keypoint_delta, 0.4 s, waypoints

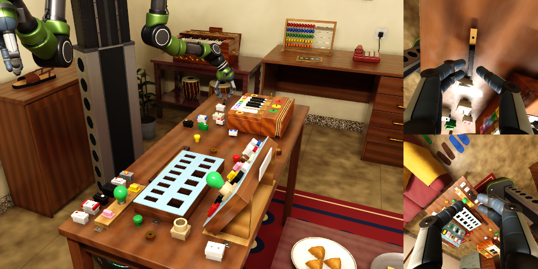R -458 241 844, 0 100 1, -54 -1 84, 24, tips 0 -21 145, 12 20 147, -12 20 147. L 120 654 1741, 0 100 0, 98 0 -17, 20, tips 0 19 145, 12 -17 146, -12 -18 146. Base. Camera 1511, 0 45 89, 100 0 0

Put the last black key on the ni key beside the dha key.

R500500500503500496498500504t500500500i500500500m500500500 L501527502505500500496500501t500502500i500498500m500498500 B500500500
